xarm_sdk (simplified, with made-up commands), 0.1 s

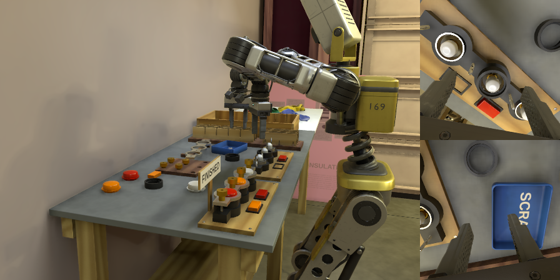R 427 -168 127, 0 1 -100, 100 -2 0, 44. L 318 -35 128, 0 0 -100, 48 -88 0, 81. Base. Camera 65 1339 417, 30 -93 -22, -95 -31 0
right.set_servo_cartesian([427.0, -167.7, 127.0, -180.0, -0.4, 89.0])
right.set_gripper_position(343)
left.set_servo_cartesian([317.8, -35.4, 128.0, 179.8, -0.1, 28.6])
left.set_gripper_position(628)
base.move(0.0, 0.0, 0.0)

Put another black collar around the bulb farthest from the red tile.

right.set_servo_cartesian([427.1, -165.0, 125.5, -180.2, 0.1, 89.0])
right.set_gripper_position(622)
left.set_servo_cartesian([351.3, 6.3, 132.7, 180.0, 0.0, 28.7])
